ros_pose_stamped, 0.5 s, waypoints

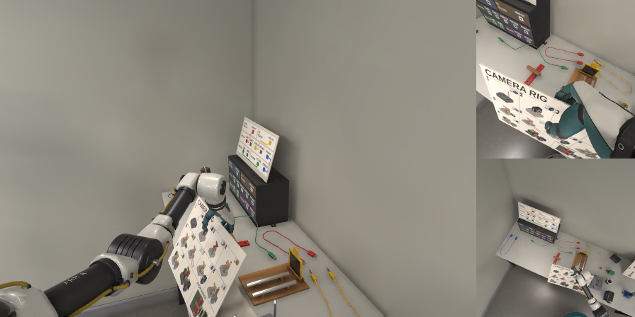R 718 -205 245, 3 52 -85, 67 -64 -37, 42, tips 15 18 124, 21 75 125, 4 75 125, -12 76 122, -28 77 109. Base. Camera -139 -572 824, 90 28 -33, 29 -96 -2
pose: {position: {x: 0.7177, y: -0.2053, z: 0.2448}, orientation: {x: -0.899, y: -0.343, z: -0.112, w: 0.249}}
gripper: {position: 0.0417}
thumb: {thumb_x: 0.0151, thumb_y: 0.0184, thumb_z: 0.1243}
index: {index_x: 0.0208, index_y: 0.0751, index_z: 0.1252}
middle: {middle_x: 0.0044, middle_y: 0.0752, middle_z: 0.1254}
ring: {ring_x: -0.0124, ring_y: 0.0759, ring_z: 0.1216}
little: {little_x: -0.0279, little_y: 0.0775, little_z: 0.1088}
base: {forward: 0.0000, left: 0.0000, turn_left: 0.000}

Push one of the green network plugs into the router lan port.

pose: {position: {x: 0.7119, y: -0.2289, z: 0.2602}, orientation: {x: -0.899, y: -0.341, z: -0.105, w: 0.252}}
gripper: {position: 0.0420}
thumb: {thumb_x: 0.0152, thumb_y: 0.0185, thumb_z: 0.1244}
index: {index_x: 0.0207, index_y: 0.0749, index_z: 0.1252}
middle: {middle_x: 0.0044, middle_y: 0.0760, middle_z: 0.1250}
ring: {ring_x: -0.0124, ring_y: 0.0754, ring_z: 0.1217}
base: {forward: -0.0002, left: 0.0000, turn_left: 0.000}
